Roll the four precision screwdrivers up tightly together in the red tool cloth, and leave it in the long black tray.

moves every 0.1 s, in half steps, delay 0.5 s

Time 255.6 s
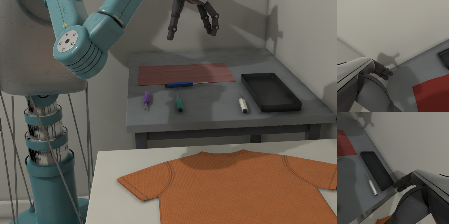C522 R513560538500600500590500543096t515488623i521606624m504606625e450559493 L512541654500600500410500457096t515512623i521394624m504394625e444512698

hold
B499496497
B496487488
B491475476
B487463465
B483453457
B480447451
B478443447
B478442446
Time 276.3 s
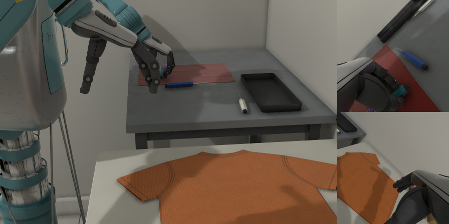C522 R477560438500600500600500508096t515488623i521606624m504606625e402559419 L490617631500600500400500495014t515469625i522441626m504440626e419539679

Lt500503500i500496500m500497500
Li500495500
Lt500500499i500494500
Lt500499500
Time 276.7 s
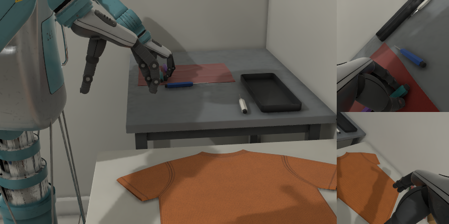C522 R477560438500600500600500508096t515488623i521606624m504606625e402559419 L490619631500600500400500495017t515471625i522439626m504439626e420540679

Li499496500
Lt500499500i499498499
hold
Li500501500
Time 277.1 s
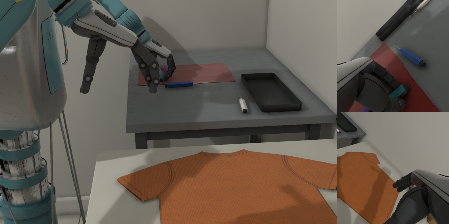C522 R477560438500600500600500508096t515488623i521606624m504606625e402559419 L490619631500600500400500495022t515473625i522436626m504435626e420540679

Li500502501
L500494500t500498500i500498501m500501500
L500470500t500500499i500497500m500499500
L502444499t500504500i500496500m500496500
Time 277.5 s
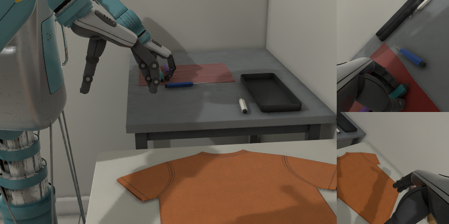C522 R477560438500600500600500508096t515488623i521606624m504606625e402559419 L490619631500600500400500495023t515472625i521433625m504435626e420540679

L511432488t500507500m500494500
L524434476499502498500m500495500
L549458449e562492478
L573482425501502496500
L586494412500502494500
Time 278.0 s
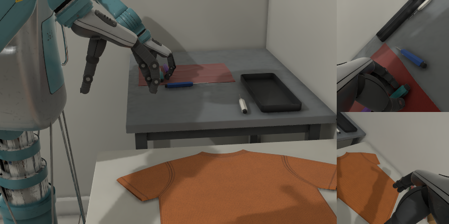C522 R477560438500600500600500508096t515488623i521606624m504606625e402559419 L490617631500600500400500495022t515471624i521431626m504435625e419539679

L584498413500502494500
L582498413500504494500
L584498413499504492500e585510425
L584498413499502492500e578506421
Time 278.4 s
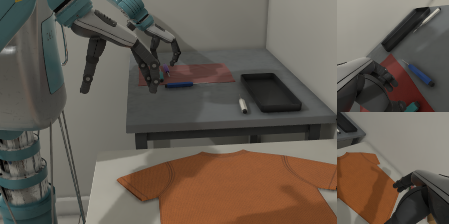C522 R477560438500600500600500508096t515488623i521606624m504606625e402559419 L493605627501600500400501496032t515477624i521429626m504430625e423536678

L584498413499502492500
L584498413500504494500
L584500413500504494500
L584498413499502492500
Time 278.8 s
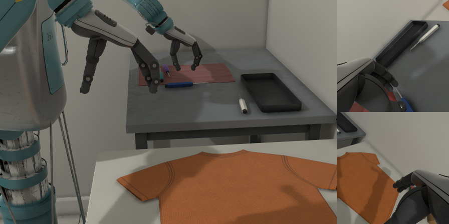C522 R477560438500600500600500508096t515488623i521606624m504606625e402559419 L511603609504600500400504497033t515477624i521429626m504429626e445540665

L584498415499502492500e543504392
L584498415499504492500
L578498421499504492500
L547500450
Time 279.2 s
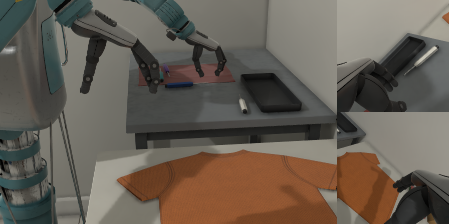C522 R477560438500600500600500507096t515488623i521606624m504606625e402559419 L531603589509600500400509500033t515477624i521429626m504429626e460542647

L517500482501500496500
hold
hold
hold
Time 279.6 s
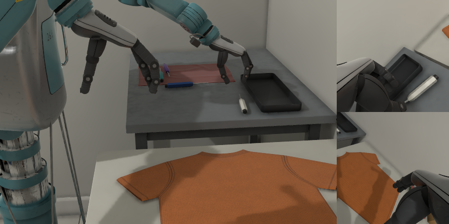C522 R477560438500600500600500508096t515488623i521606624m504606625e402559419 L549602570513599499401513502033t515477624i521429626m504429626e470543624

hold
L497528484501500504500
L492556469501500508500
L489564466501502508500
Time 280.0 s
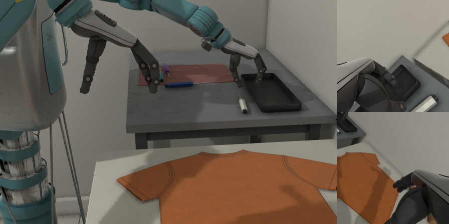C522 R477560438500600500600500508096t515488623i521606624m504606625e402559419 L555602563516599499401516502033t515477624i521429626m504429626e471544614

L493554477499502504500
L496544489501500502500
L499536496
L499520498
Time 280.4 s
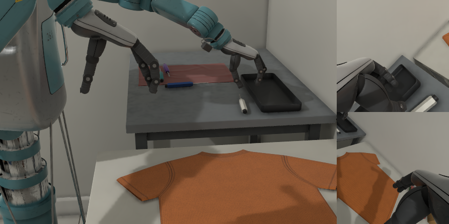C522 R477560438500600500600500508096t515488623i521606624m504606625e402559419 L555604563515599500401515502033t515477624i521429626m504429626e471545612

L498516501t500497500i500504500m501502500
Lt500495500i500506499m501504500
Lt500495500i500506500
Lt500495500i500506500m500503501
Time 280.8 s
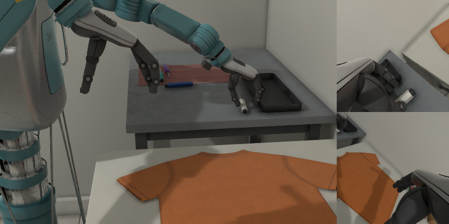C522 R477560438500600500600500508096t515488623i521606624m504606625e402559419 L553616557510599500401510503033t515477624i521429626m504429626e469551603

Lt500496500m500503501
Lt500496500i500506500m500504500
Lt500496500i500506500m500505500
Lt500496500i500506500m500505500
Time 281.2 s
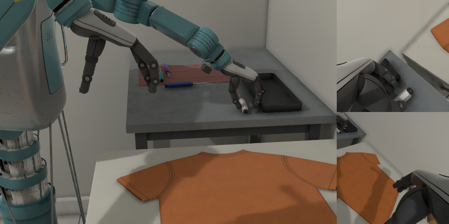C522 R477560438500600500600500508096t515488623i521606624m504606625e402559419 L554617557513599500401513503028t515475624i521433626m504431625e469552602

Lt500501500i500501499m500505500
Lm500505500
Lm500505500
Lt500498500i500502500m501500500
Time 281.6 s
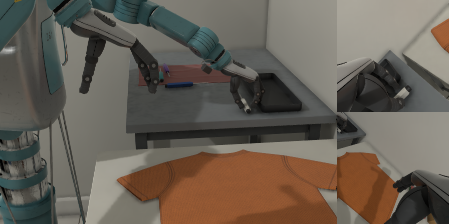C522 R477560438500600500600500508096t515488623i521606624m504606625e402559419 L554617557513599500401513503020t515470624i521438626m504432625e469552602

Lt500494499i500505499m501500499
Lt500490498i500507498m500501499
Lm500502499
Lm500503499
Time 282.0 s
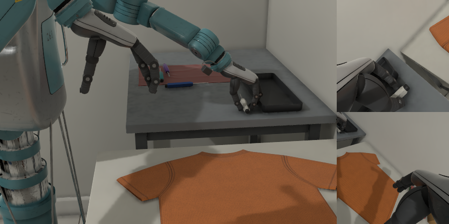C522 R477560438500600500600500508096t515488623i521606624m504606625e402559419 L553619557511599500401511503015t515470625i521440626m504440625e469553602

hold
hold
L500476500
L499448503
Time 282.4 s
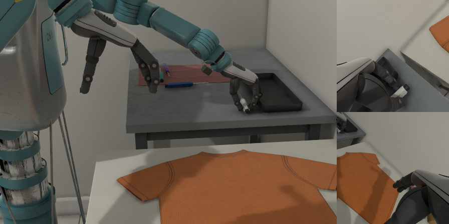C522 R477560438500600500600500508096t515488623i521606624m504606625e402559419 L553619557511599500401511503015t515470625i521440626m504440625e469552602

L492430515
L478436530499500503500
L458460559499498504500
L440484584
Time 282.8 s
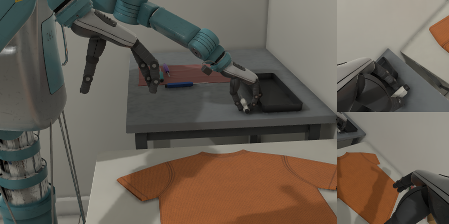C522 R477560438500600500600500508096t515488623i521606624m504606625e402559419 L553619557511599500401511503014t515469625i521441626m504440625e469552602

L430496598499496504500t502491498
L428500598500496506500
L428502598500496506500
L428502598500498506500e446490601
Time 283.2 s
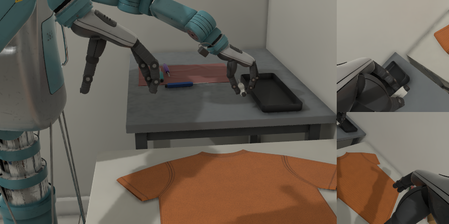C522 R477560438500600500600500508096t515488623i521606624m504606625e402559419 L551607560510599500401510503014t515469625i521441625m504440625e470547612

L428502598500498506500e440484596
L430500598500496506500e435486588
L430502598e428486584
L430500598500496506500e422482577
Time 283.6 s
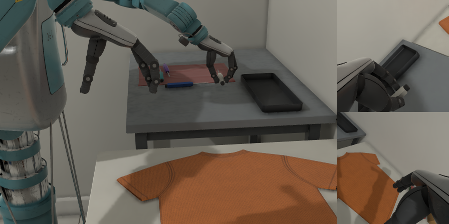C522 R477560438500600500600500508096t515488623i521606624m504606625e402559419 L536604581508600500400508500014t515469625i521441625m504440625e465546637

L428502598e413480571
L430502598500498506500
L434508590502498506500
L443518579501496504500
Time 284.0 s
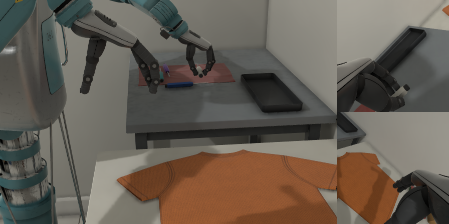C522 R477560438500600500600500508096t515488623i521606624m504606625e402559419 L521604602505600500400505498014t515469625i521441625m504440625e452544657

L462542552
L483564524
L496562508501500502500
L500546500t501493498i500504499m500502499
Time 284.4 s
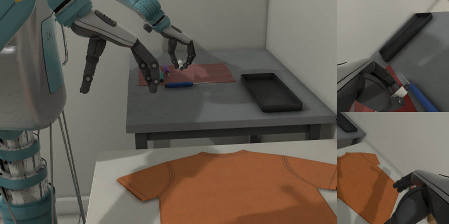C522 R477560438500600500600500508096t515488623i521606624m504606625e402559419 L506605622502600500400502496014t515469625i521441625m504440625e434540672

L500524500t500498500i500501500m500501500
Lt500501500i500499500m500499500
L498504501t500502500i500499500m500499500
Lt500502500i500498500m500498500
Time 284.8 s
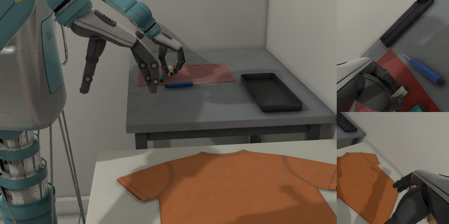C522 R477560438500600500600500508096t515488623i521606624m504606625e402559419 L499613631501600500400501495014t515469625i521441625m504440625e423541677

Lt500502500i500497500m500497500
Lt500503500i500496500m500497500
Li500495500
Lt500501500m500498500
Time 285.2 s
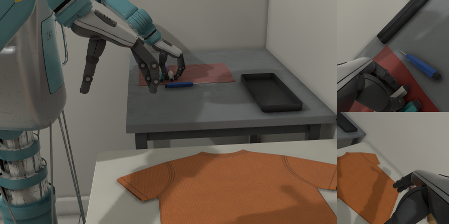C522 R477560438500600500600500508096t515488623i521606624m504606625e402559419 L499619631500600500400500495016t515471625i521440626m504439625e424543676

Lm500499500
hold
Lt500499500i499498500
Li499499500
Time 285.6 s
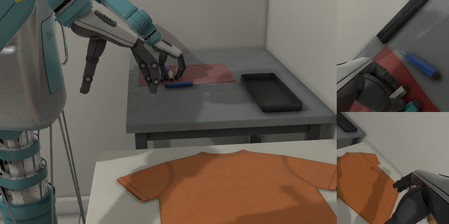C522 R477560438500600500600500508096t515488623i521606624m504606625e402559419 L499619631500600500400500495021t515472625i521437626m504436625e424543676

Lt500499499
Lt500499499
Lt500499499
hold
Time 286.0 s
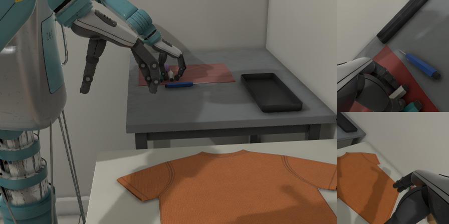C522 R477560438500600500600500508096t515488623i521606624m504606625e402559419 L499619631500600500400500495023t515473625i521435625m504435625e424543676

L500496500t500500501i500501500
L500472500i501501500
L502448499t500504501i501497500m500496500
L502440499500496500500t500506500i500494500m500493500
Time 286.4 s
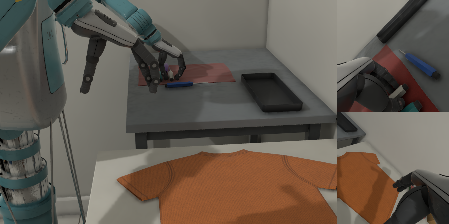C522 R477560438500600500600500508096t515488623i521606624m504606625e402559419 L499619631500600500400500495022t515472624i521434625m504435625e424543676

L501446496500490500500e501478504
L503460489500474500500i500497500e518488496
L504474480500454500500e541504483
L507486470501428502500e572520463
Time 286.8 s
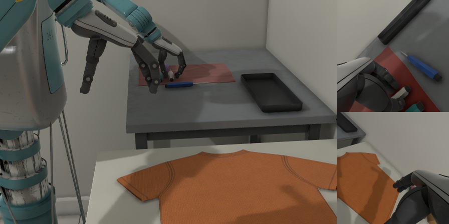C522 R477560438500600500600500508096t515488623i521606624m504606625e402559419 L499615631500600500400500495022t515472625i521435625m504435625e424543677

L509490463500412500500e593528443
L509494463500412500500e591530436
L508498466500420500500e581528432
L507500468503424501500
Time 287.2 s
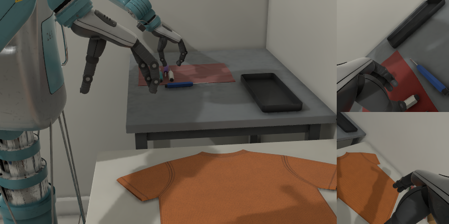C522 R477560438500600500600500508096t515488623i521606624m504606625e402559419 L499605630500600500402500481034t515477624i521429625m504429625e424539677

L507500468503426501500e566516429
L507500468501428502500e562496430
L507498470500428500500e559480433
L506498471502426499500e552476433
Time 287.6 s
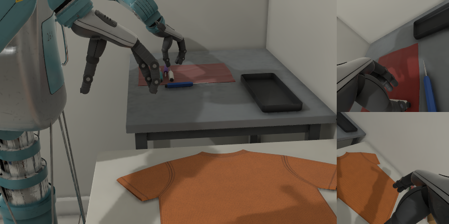C522 R477560438500600500600500507096t515488623i521606624m504606625e402559419 L501603623500600499430500429034t515477624i521429625m504428625e441543668

L506496473502432499500e543474438
L505496482500456500500e525482461
hold
hold
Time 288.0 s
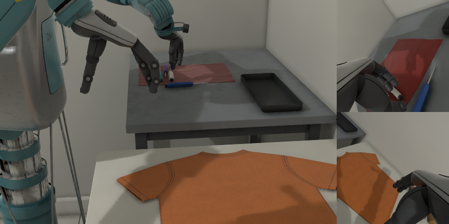C522 R477560438500600500600500507096t515488623i521606624m504606625e402559419 L502603617500600499470499405034t515477624i521429625m504428625e455546653

hold
L492532502t500498500i500502500m500502500e499500503
L483562507500502500500t500495499i500503499e501500502
L484566509t500499500i500502500e501502497
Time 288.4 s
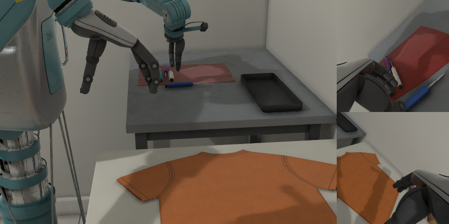C522 R477560438500600500600500508096t515488623i521606624m504606625e402559419 L504602612500600500516500401034t515477624i521429625m504428625e463542642

L492552507e501510496
L496542501e500516494
L498536501
L500520500
